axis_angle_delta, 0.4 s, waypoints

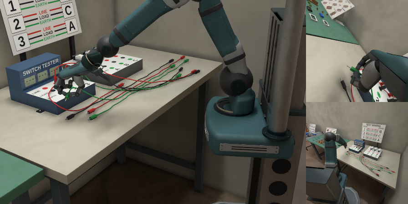R 643 46 92, 19 1 -98, 98 5 19, 1, tips 18 35 106, 19 56 108, 6 44 63. Base. Camera 203 1272 667, 10 -90 -43, -99 -11 -1

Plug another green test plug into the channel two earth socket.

position: 1.1 -4.0 1.7; rotation: -0.79 -0.39 0.47 17.1; gripper: 0.0; thumb: 0.1 0.6 -0.3; index: 0.1 -0.8 -0.5; middle: 0.0 0.0 0.0
base: 0.0 0.0 0.0
